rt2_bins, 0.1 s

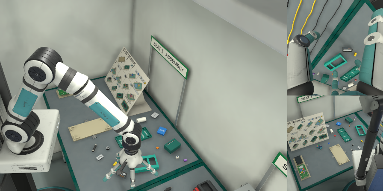R 514 -106 167, 0 -1 -100, -9 100 -1, 129, tips 0 -73 147, 113 -37 129, 42 59 147, -42 59 147, -113 -37 129. Base. Camera 445 -785 1182, 11 76 -64, 99 -8 7

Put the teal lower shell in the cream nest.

0 130 146 122 127 128 133 69 128 130 128 128 128 128 128 128 128 128 128 128 128 128 128 128 128 128
